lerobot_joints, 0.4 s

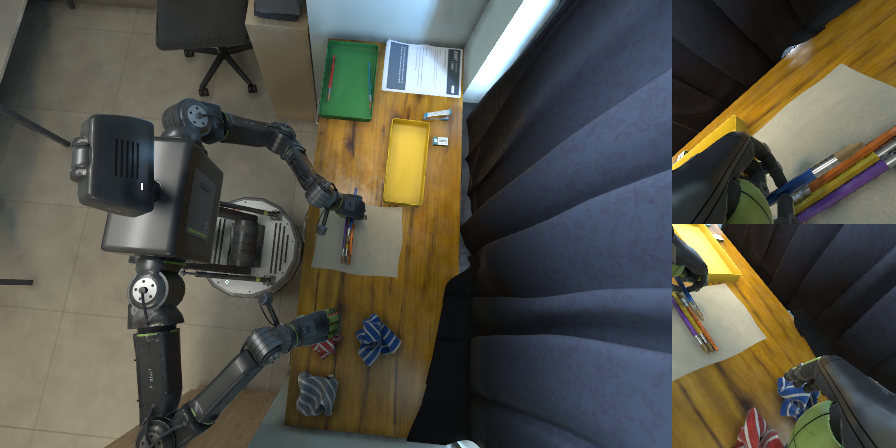R joints 92 80 -85 130 -104 64 -147, 410 -270 951, -1 0 -100, 94 34 -1, 96, tips 15 -12 123, 21 106 124, 4 106 125, -13 107 122, -28 104 102. L joints 37 17 -47 106 12 -93 47, 499 62 797, 0 1 -100, -100 4 0, 1, tips 17 -35 106, 19 -57 107, 6 -45 65, -10 -42 57, -22 -41 53. Torso joints 354. Base. Camera 467 -190 1922, -2 20 -98, 100 8 0
{"right_j1.pos": 92.4, "right_j2.pos": 80.0, "right_j3.pos": -84.6, "right_j4.pos": 129.6, "right_j5.pos": -103.9, "right_j6.pos": 64.2, "right_j7.pos": -146.6, "right_grip.pos": 100, "right_thumb_x.pos": 14.9, "right_thumb_y.pos": -12.0, "right_thumb_z.pos": 123.1, "right_index_x.pos": 21.1, "right_index_y.pos": 105.7, "right_index_z.pos": 124.2, "right_middle_x.pos": 3.9, "right_middle_y.pos": 106.3, "right_middle_z.pos": 125.3, "right_ring_x.pos": -12.5, "right_ring_y.pos": 106.7, "right_ring_z.pos": 121.6, "right_little_x.pos": -28.2, "right_little_y.pos": 104.4, "right_little_z.pos": 102.2, "left_j1.pos": 37.0, "left_j2.pos": 17.2, "left_j3.pos": -46.6, "left_j4.pos": 106.4, "left_j5.pos": 12.4, "left_j6.pos": -92.8, "left_j7.pos": 46.5, "left_grip.pos": 1, "left_thumb_x.pos": 17.5, "left_thumb_y.pos": -34.7, "left_thumb_z.pos": 105.9, "left_index_x.pos": 18.9, "left_index_y.pos": -56.9, "left_index_z.pos": 107.3, "left_middle_x.pos": 6.4, "left_middle_y.pos": -44.7, "left_middle_z.pos": 64.6, "left_ring_x.pos": -9.7, "left_ring_y.pos": -42.2, "left_ring_z.pos": 57.1, "left_little_x.pos": -21.7, "left_little_y.pos": -41.0, "left_little_z.pos": 52.5, "t1.pos": 354.2, "forward.pos": 0.0, "left.pos": 0.0, "turn_left.pos": 0.0}

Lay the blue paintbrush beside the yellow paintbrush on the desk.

{"right_j1.pos": 92.5, "right_j2.pos": 79.9, "right_j3.pos": -84.5, "right_j4.pos": 129.7, "right_j5.pos": -103.8, "right_j6.pos": 64.4, "right_j7.pos": -146.5, "right_grip.pos": 100, "right_thumb_x.pos": 14.9, "right_thumb_y.pos": -12.0, "right_thumb_z.pos": 123.1, "right_index_x.pos": 21.1, "right_index_y.pos": 105.6, "right_index_z.pos": 124.3, "right_middle_x.pos": 3.9, "right_middle_y.pos": 106.3, "right_middle_z.pos": 125.3, "right_ring_x.pos": -12.6, "right_ring_y.pos": 106.7, "right_ring_z.pos": 121.6, "right_little_x.pos": -28.2, "right_little_y.pos": 104.3, "right_little_z.pos": 102.2, "left_j1.pos": 38.3, "left_j2.pos": 10.0, "left_j3.pos": -51.9, "left_j4.pos": 98.6, "left_j5.pos": 7.8, "left_j6.pos": -90.5, "left_j7.pos": 50.3, "left_grip.pos": 0, "left_thumb_x.pos": 17.8, "left_thumb_y.pos": -37.4, "left_thumb_z.pos": 104.3, "left_index_x.pos": 19.5, "left_index_y.pos": -53.3, "left_index_z.pos": 105.5, "left_middle_x.pos": 6.4, "left_middle_y.pos": -44.7, "left_middle_z.pos": 64.6, "left_ring_x.pos": -9.8, "left_ring_y.pos": -41.9, "left_ring_z.pos": 57.2, "left_little_x.pos": -21.2, "left_little_y.pos": -40.2, "left_little_z.pos": 53.2, "t1.pos": 353.3, "forward.pos": 0.2, "left.pos": 0.0, "turn_left.pos": 0.0}
